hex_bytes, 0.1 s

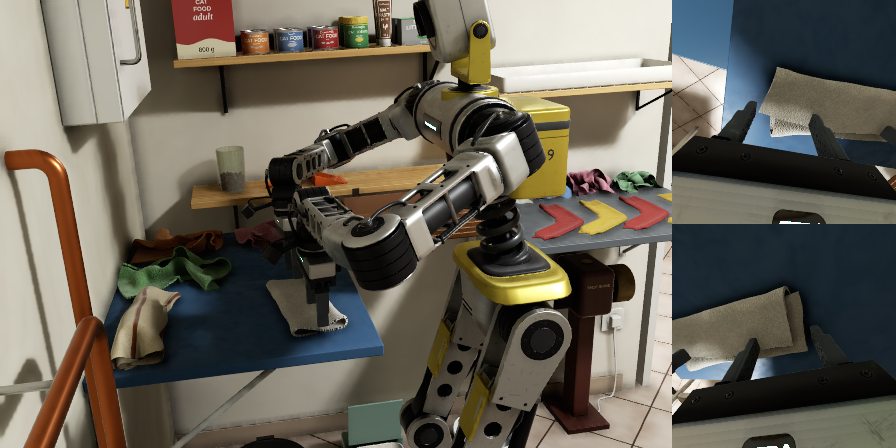R -117 543 1351, 3 99 -12, -26 12 96, 72. L -62 543 1148, -3 99 10, -26 -11 96, 74. Base. Camera 588, -2 31 95, 100 5 0

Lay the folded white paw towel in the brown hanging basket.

7FC80C84A80080080058F7F97F984F80080080053E800800800
